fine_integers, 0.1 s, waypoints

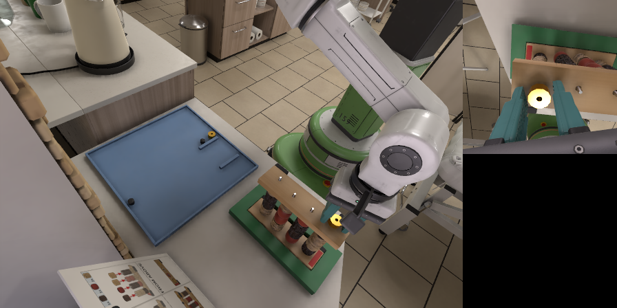R 670 425 917, 0 0 -100, 56 -83 0, 33. Base. Camera 1004 497 1366, -38 -52 -77, -88 47 11
67000,42515,91682,-29982,-9239,40,3300,0,0,0

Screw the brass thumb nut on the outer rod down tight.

67007,42502,91686,-24050,-20197,69,3300,10,10,2
